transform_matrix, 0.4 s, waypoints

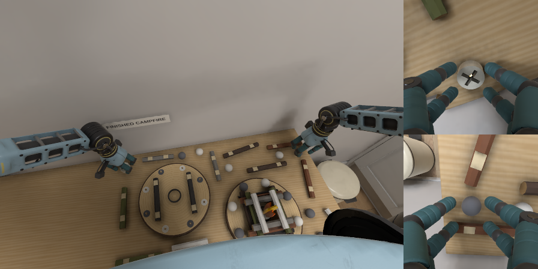R 397 -484 804, 0 0 -100, -6 100 0, 34, tips 19 -26 132, 19 25 131, -19 25 131, -19 -25 131. L 469 229 793, 3 0 -100, 43 90 2, 33, tips 19 25 131, 19 -25 131, -19 -25 131, -19 25 131. Base. Camera 123 -15 1462, 54 -11 -84, -19 -98 0
right matrix: -0.998 -0.063 0.000 0.397 -0.063 0.998 -0.001 -0.484 0.000 -0.001 -1.000 0.804; gripper: 0.034; thumb: 0.019 -0.026 0.132; index: 0.019 0.025 0.131; middle: -0.019 0.025 0.131; ring: -0.019 -0.025 0.131
left matrix: -0.903 0.428 0.033 0.469 0.429 0.903 0.005 0.229 -0.028 0.018 -0.999 0.793; gripper: 0.033; thumb: 0.019 0.025 0.131; index: 0.019 -0.025 0.131; middle: -0.019 -0.025 0.131; ring: -0.019 0.025 0.131
base: 0.000 0.000 0.000

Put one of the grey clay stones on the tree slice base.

right thumb: 0.019 -0.025 0.132
left matrix: -0.903 0.429 0.035 0.469 0.429 0.903 0.004 0.229 -0.030 0.019 -0.999 0.783; gripper: 0.019; thumb: 0.019 0.016 0.131; index: 0.019 -0.017 0.131; middle: -0.019 -0.017 0.131; ring: -0.019 0.017 0.131
